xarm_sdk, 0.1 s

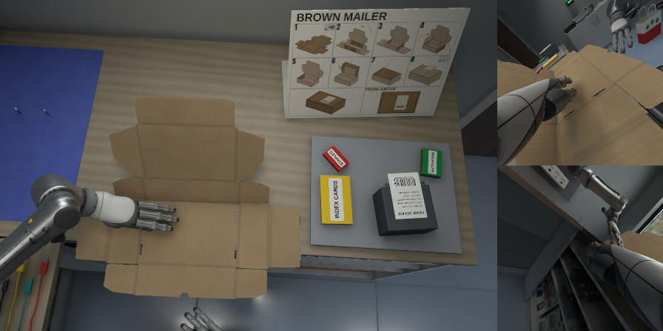R 280 -41 764, 26 35 -90, 52 74 43, 38, tips 30 105 101, 29 155 104, 5 163 114, -19 156 106. L 556 190 863, 0 -5 -100, -1 100 -5, 39, tips 30 -105 101, 29 -155 105, 5 -165 110, -19 -156 106. Base. Camera 378 -117 1882, 33 2 -94, 6 -100 0
right.set_servo_cartesian([280.1, -40.6, 764.4, 154.3, 0.5, 144.8])
right.set_gripper_position(312)
right.move_thumb(30.4, 104.7, 101.1)
right.move_index(29.0, 155.1, 104.3)
right.move_middle(4.7, 162.7, 114.1)
right.move_ring(-18.7, 156.2, 105.7)
left.set_servo_cartesian([555.6, 190.0, 863.2, -177.2, 0.0, -179.5])
left.set_gripper_position(321)
left.move_thumb(30.4, -104.5, 101.3)
left.move_index(28.8, -154.5, 104.7)
left.move_middle(4.8, -165.4, 110.1)
left.move_ring(-19.1, -155.9, 105.8)
base.move(0.0, 0.0, 0.0)

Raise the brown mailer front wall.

right.set_servo_cartesian([319.9, -23.4, 752.3, 153.4, 0.0, 146.7])
right.set_gripper_position(297)
right.move_thumb(30.5, 104.2, 101.8)
right.move_middle(4.7, 163.8, 112.0)
left.set_servo_cartesian([558.1, 159.5, 850.0, -178.0, 0.0, -180.3])
left.set_gripper_position(323)
left.move_thumb(30.7, -104.4, 100.7)
left.move_middle(4.4, -165.4, 110.6)
left.move_ring(-19.0, -156.5, 105.5)
base.move(0.1, -0.1, 0.0)
